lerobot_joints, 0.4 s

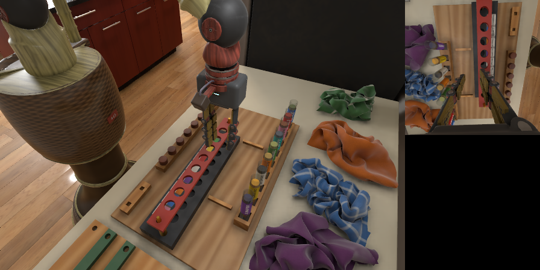R joints 13 28 26 79 0 47 -91, 659 -144 174, 0 0 -100, -98 20 0, 39. Torso joints 252. Camera 759 -543 595, -25 67 -70, 95 31 -4
{"j1.pos": 12.9, "j2.pos": 27.5, "j3.pos": 25.8, "j4.pos": 79.1, "j5.pos": -0.1, "j6.pos": 47.5, "j7.pos": -91.3, "grip.pos": 30, "t1.pos": 252.2}

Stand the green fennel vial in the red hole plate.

{"j1.pos": 7.5, "j2.pos": 38.8, "j3.pos": 19.6, "j4.pos": 65.1, "j5.pos": -0.1, "j6.pos": 56.5, "j7.pos": -85.4, "grip.pos": 29, "t1.pos": 252.1}
